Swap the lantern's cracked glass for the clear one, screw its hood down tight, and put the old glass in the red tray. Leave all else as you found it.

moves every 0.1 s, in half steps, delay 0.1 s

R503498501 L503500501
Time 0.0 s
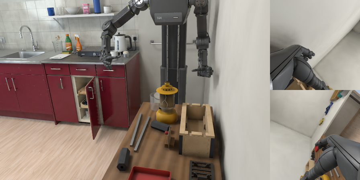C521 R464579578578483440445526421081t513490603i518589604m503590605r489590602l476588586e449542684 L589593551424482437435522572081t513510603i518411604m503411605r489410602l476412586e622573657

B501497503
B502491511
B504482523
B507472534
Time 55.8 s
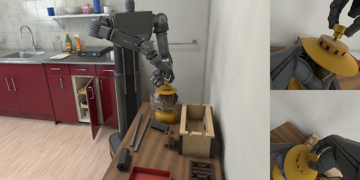C521 R535597521498600499599502485020t512525604i520557605m505558605r492535547l482535543e448533550 L537625523469547417406500535075t513504605i518417605m504417605r490419603l476421590e551604639

R500500500501376497500
R501500502501378497500
R502498506501416497500
R503498507501458497500
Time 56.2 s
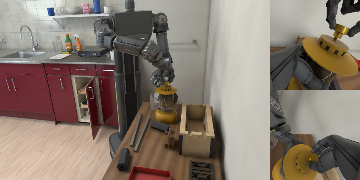C521 R535597521500600500584500555020t512525604i520557605m505558605r491536547l482535543e464543553 L537625523469547417406500535075t513504605i518417605m503417606r490419602l476421590e550604639

Lr499503501
hold
hold
R499486503499510503500 Lt499489501i500506501m500504500r499502500
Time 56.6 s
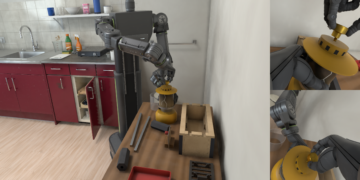C521 R536597521501600501578499563020t512525604i520557605m505558605r491536547l482535543e466543554 L537625523469547417407500535075t513504605i518416605m503417606r490419603l476421590e550604639

R496476502501520502500t503515495r500501500 L502502504t500497500i500502500m500501500r500501500
R490470498506530499500e459480485 L501502506t500501500i500499500m500499500r500499500l500499500
R482470493513536499500 L503502512t500501500i500498500m500498500r500498500
R475476487519538498500 L511496530t499501500i500498500m500498500r499497500l500499500
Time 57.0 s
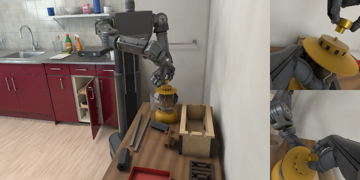C521 R535594521500600501583499555020t513525604i520557605m505558605r491536547l482535543e461541552 L537625523469547417407500535077t513506604i518416605m504416606r491419603l476420590e551604639

R471484482525538498500 L520488552t499502500i500498500m500497500r499497500l500498499
R468488481526536495500 L528470575t500504499i500496499m500496500r500494500l500495498
R466490482526536495500 L532448584r500494500l500493497
R466492482527534497500 L525420570l500493496
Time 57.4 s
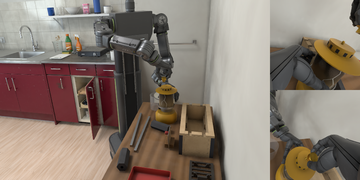C521 R530591518503599515594492534020t514525604i520557605m505558605r491536547l482535543e454540551 L540623531469547418406500535081t513508604i518412605m503413606r490414603l476418589e554606647

R463492481527534497500 L517396545500500500500t500501500l500496498
R465492480527534497500 L505380517506500498500m500499499
R465492480528536494500 L499380498511500495500
R463494481529536496500t500515495 L492404482520500491500
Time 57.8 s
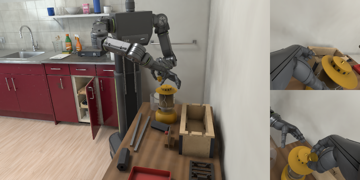C521 R525589515510595530598486511020t514525604i520557605m505558605r491536547l482535543e448542550 L543607540469548418406500535081t513510603i518410604m503411606r490410603l476412586e561605653

R464494483527536497500 L488436472529502487500
R464492483527536497500 L486464471529502487500l500501500e458490422
R464492483527536497500e464502502 L489482479526500489500e430500447
R464492483526534495500e464502502 L493494490e437504475
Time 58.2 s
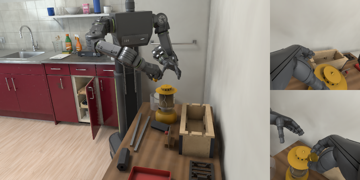C521 R519588511520588543598484486020t513525604i520557605m505558605r491536547l482535543e441544551 L542594536472562427407500536081t513510603i518410604m503410605r490410603l476412586e559602638

R465492485526534495500 L497498497507500497500e465502489
R468492486528534494500
R467492484529536496500e465518509
R467492484527536497500
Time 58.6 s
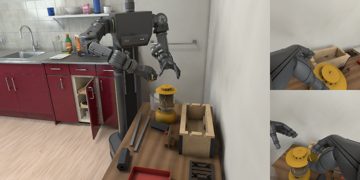C521 R513587508533579551592486462020t512525604i520557605m505558605r491536547l482535543e433545551 L541594534474568431407500536081t513510603i518410604m503410605r490410603l476412585e551603635

R465494485527536497500
R465492485527534497500
R468492486526534495500
R474492489523528497500 L502498504
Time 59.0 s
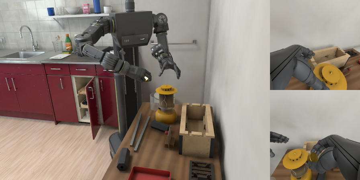C521 R507586504546569555581493441020t512525604i520557605m505558605r491536547l482535543e425547553 L541594534474568431407500536081t513510603i518410604m503410605r490410603l476412585e551603635

R479494492516522497500e478512509
R488496497511512500500e492512506
R496498500504506500500e500504500
hold
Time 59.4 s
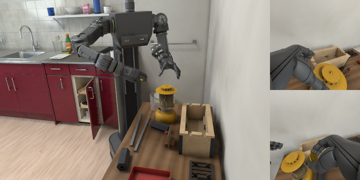C521 R503585502556562555571499429020t512525604i520557605m505558605r491536547l482535543e420548555 L541594534474568431407500536081t513510603i518410604m503410605r490410603l476412585e551603635

R502498504
hold
hold
hold
hold
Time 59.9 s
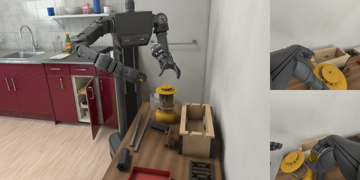C521 R503585502556562555570500429020t512525604i520557605m505558605r491536547l482535543e420548555 L541594534474568431407500536081t513510603i518410604m503410605r490410603l476412585e551603635

R504496505 L503498503
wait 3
Ll501502501
Li499501500m500506501r500501500
Li497501500m500528496r499518500l501506503
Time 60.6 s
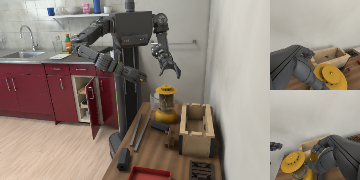C521 R503584502556562555570500429020t512525604i520557605m505558605r491536547l482535543e420548555 L541593534474568431407500536081t513510603i518410604m503410605r490410603l476413586e551603635

Rt502515495 Li496500500m501547478r500541489l503530504
Li496500500m501542463r502551465l505550487
Lm503522467r502534458l505544466
Lr502513469l502522464
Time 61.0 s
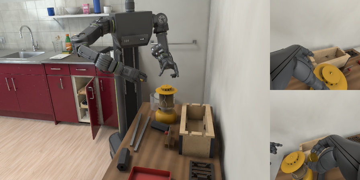C521 R503584502556562555570500429020t513525604i520557605m505558605r491536547l482535543e420548555 L541593534474568431407500536062t513510603i514411604m505461576r491461580l481457582e551603635

Lm500503493
Lm500501495l500499492
L501502502t500498501i500502501r500500496l500499496
L493516488t500496501i500504501
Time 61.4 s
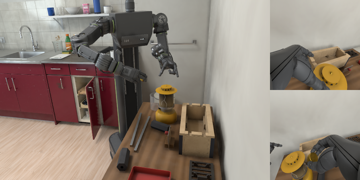C521 R503585502556562555570500429020t513525604i520557605m505558605r491536547l482535543e420548555 L541593534474568431407500536060t513510603i513411604m505464564r492467559l482468552e551603635

L486532473t500495501i500504501
L481542460t500495501i500505501
L482544458i500505500
L483540460
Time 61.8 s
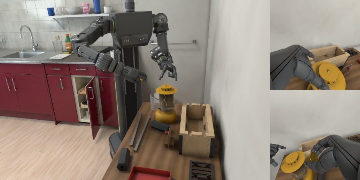C521 R503584502556562555570500429020t513525604i520557605m505558605r491536547l482535543e420548555 L539598530474568431407500536053t513506604i513416605m505464562r492467555l482467550e550603634

L486534467i500504500
L491522480i499505500
L496510491t499498499i499506500
Li500505500
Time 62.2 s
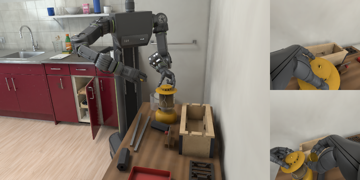C521 R503585502556562555570500429020t513525604i520557605m505558605r491536547l482535543e420548555 L536605523474568431407500536047t513503605i513423605m505464562r492467555l482467550e547601631

Lt500498499i500505500
Lt500495500i500505500
Lt500494500i500500501
Lt500494500i500499500
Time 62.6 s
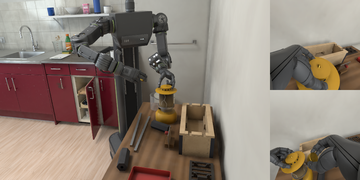C521 R503584502556562555570500429020t513525604i520557605m505558605r491536547l482535543e420548555 L536605523474568431407500536042t512500604i512427605m505464562r492467555l482467550e547601630

Lt500495500
Lt500495500i500498499
Lt500496500i500498500
Li500505500
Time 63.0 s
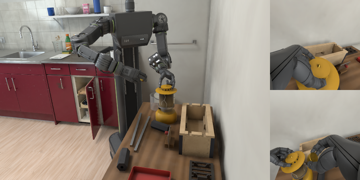C521 R503585502556562555570500429020t513525604i520557605m505558605r491536547l482535543e420548555 L536605523474568431407500536036t512493604i512425605m505464562r492467555l482467550e547601630

L502494504t501490500i501513500m500500498r500499498l501500498
L502474504t501484499i501520499m500500497r500500497
L504448505t501482498l501500498
L513424516498498501500t502480497i502519498m500500497r500500498l501500498
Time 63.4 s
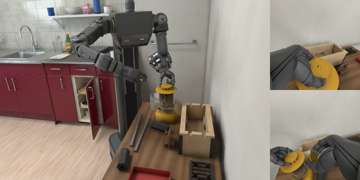C521 R503585502556562555570500429020t513525604i520557605m505558605r491536547l482535543e420548555 L536603523474568431407500536034t512492605i512428605m505464560r492466553l482467548e547601630

L528414534500494500500i502518498r500500498e496496491
L549432558500490500500m500500497r500500498l500500498e476510519
L567462576500486500500t501481498r500500498l500500498e461522547
R500498504 L576504585500484500500e489528570
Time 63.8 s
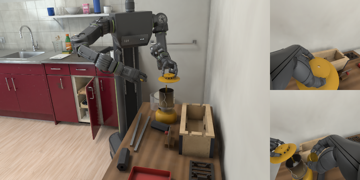C521 R503585502556561556570500429020t513525604i520557605m505558605r491536547l482535543e420548555 L542590529476568430405500532033t513491604i513428605m505464557r492467551l483467546e546601629

L574538581500484500500m500500498r500500498l500499498e502528582
L561572567500486500500e509524587
L546596552500490500500e511518587
L534610538499492498500m500499498r500499499l500499499e522512576
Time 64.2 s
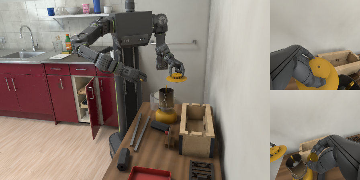C521 R503585502556562555570500429020t513525604i520557605m505558605r491536547l482535543e420548555 L554598542482567428403500524033t512492605i512428605m505464555r492467549l482466544e545606643

L523616529e525508563
L519618524500496500500e545502548
L516618522500496500500e559496536
L515618520t502480497r499499499e548494525
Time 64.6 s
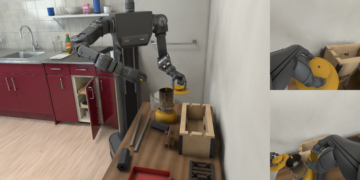C521 R503585502556562555570500429020t513525604i520557605m505558605r491536547l482535543e420548555 L558619547485567428402500521034t512492605i512428605m505463553r492466548l482465543e549608656

L514618518e535494515
L508610514503498501500e523496503
L504596509e512498493
L502572504
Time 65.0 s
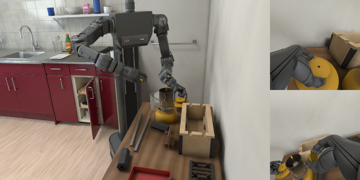C521 R503585502556562555570500429020t513525604i520557605m505558605r491536547l482535543e420548555 L561642549487568428402500519033t512491605i512428605m505463553r491465547l482465543e557607660

L501550502
L501526502
hold
hold
